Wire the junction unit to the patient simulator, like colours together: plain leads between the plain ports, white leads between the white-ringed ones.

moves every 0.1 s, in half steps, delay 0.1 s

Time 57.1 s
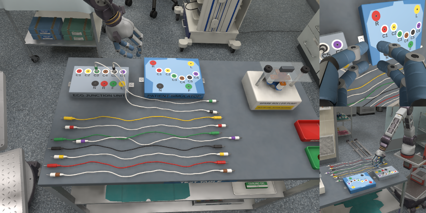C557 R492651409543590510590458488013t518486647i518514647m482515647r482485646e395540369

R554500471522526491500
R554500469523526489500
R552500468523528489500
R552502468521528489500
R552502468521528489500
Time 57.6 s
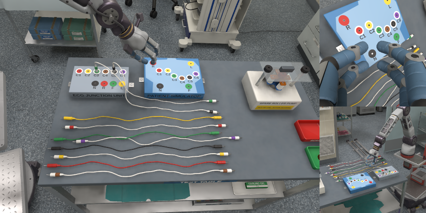C557 R507651401554583517579458456013t518486647i518514647m482515647r482485646e401542365

R553502466523528489500
R555504467522526487500
R555506467522526487500
R555504467522528487500
R556506465522528487500
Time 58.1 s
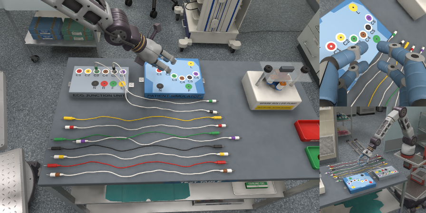C557 R522652392566573518560463429013t518486647i518514647m482515647r482485646e408546362

R552508468520526486500
R550508469520524486500
R550510469520524486500
R551514472520524486500
R551518472518524485500
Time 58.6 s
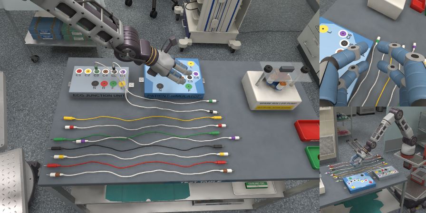C557 R537654384578561514536473411013t518486647i518514647m482515647r482485646e417552361

R549520471518524485500
R550524474518524485500
R550530476518524485500
R548536475519524484500
R546540474519524484500
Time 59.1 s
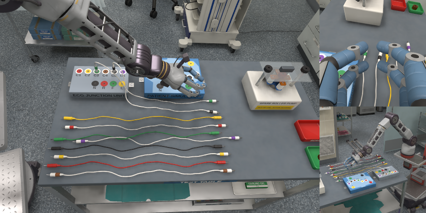C557 R551660376588548505512487402013t518486647i518514647m482515647r482485646e428562361

R543550477516524485500
R541558481514524486500
R538574484510518489500
R532580488506512496500
R520566492
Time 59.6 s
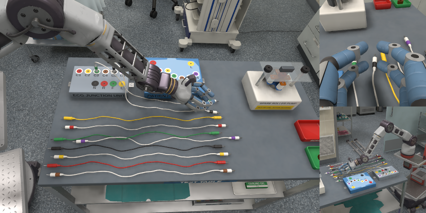C557 R563676370592538493492501400013t518486647i518514647m482515647r482485646e441580364

R509542499
R504520500
hold
hold
hold
R500500500
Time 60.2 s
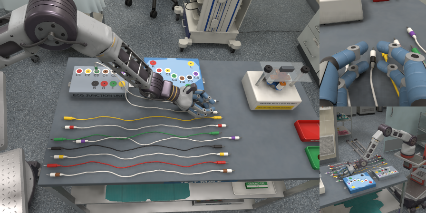C557 R565684370592538492490501400013t518486647i518514647m482515647r482485646e446589364

R504502500
R511502500
R513502500497502501500
R508504501
R502508501500500500500
R500510500
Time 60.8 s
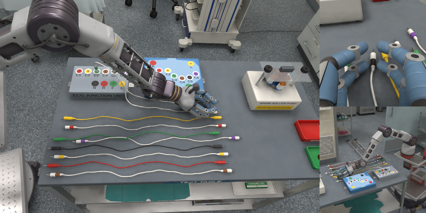C557 R567685370592538490490500401013t518486647i518514647m482515647r482485646e447591365

R500510500
R500510500
R500510500
R500500500
Rr500501500
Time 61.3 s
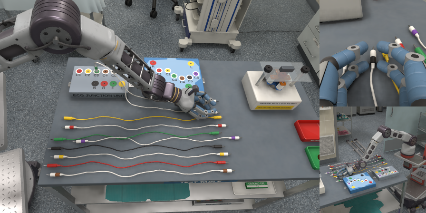C557 R567687370592538491490500401013t518486647i518514647m482515646r482485646e448592365

hold
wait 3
Ri500499500
Rt500504500i500496500m500496500r500503500
Rt500505500i500494500m500495500r500505500
R500502500t500505500m500495500
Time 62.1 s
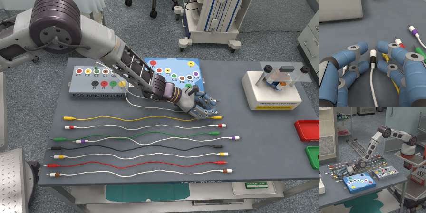C557 R567687370592538491490500401010t518487647i518513647m482514647r482486646e447592365

Rt500505500i500494500m500495500r500505500
Rt500505500i500494500m500495500r500505500
Rt500505500i500494500m500499500r500501500
Rt500505500i500493499r500500499
Rt500506499
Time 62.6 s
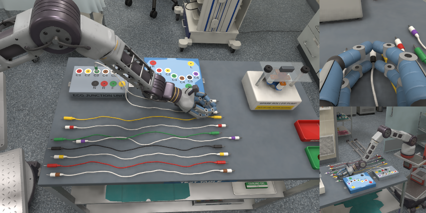C557 R567687370592538491490500401000t518493647i518507648m482510648r482491647e447592365

Rt500505497i500492496m500492497r500508497
Rt500508495i500486493m500487495r500513495
Rt500511494i500482491m500483493r500517494
hold
hold
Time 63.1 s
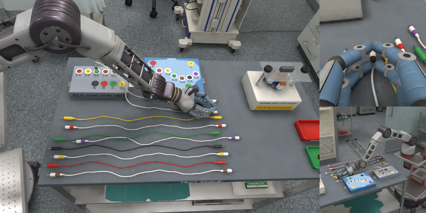C557 R567687370592538491490500401000t518494647i518505648m482510647r482492646e447592365

Rr500515493
R501496498
R501492498
R500488500
R502488501
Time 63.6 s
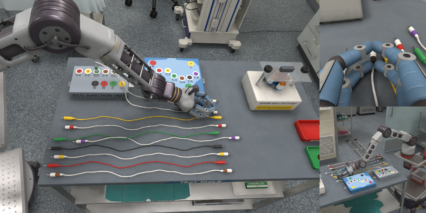C557 R567686370592538491490500401000t518495647i518505648m482509647r482493647e447591365

R502486501
R500488500
hold
R500498500
hold
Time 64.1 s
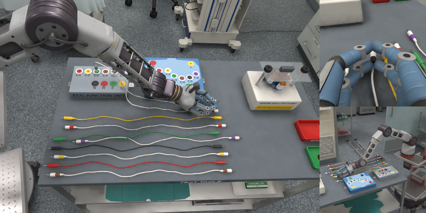C557 R567683370592538491490500401000t518495647i518505648m482509647r482493647e446589364

hold
R495484502
R492466505498498499500
R487452512493492502500
R487450519488484508500
R489456519482480513500
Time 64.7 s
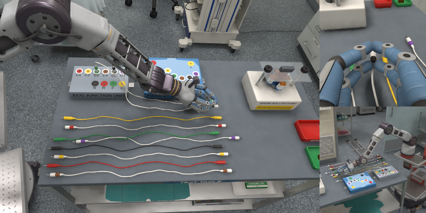C557 R565675372592539493494496400000t518495647i518505648m482509647r482493647e443584364

R493472514480478514500
R495482513480476514500
R496484511480476514500
R498486512478476513500
R498486512478476513500
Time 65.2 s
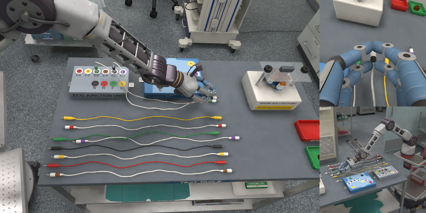C557 R563669376587550504517478404000t518495647i518505648m482509647r482493647e439575362

R497488514478476513500
R495488513479476511500
R495490513479476511500
R495490513479476511500
R496490516479476511500
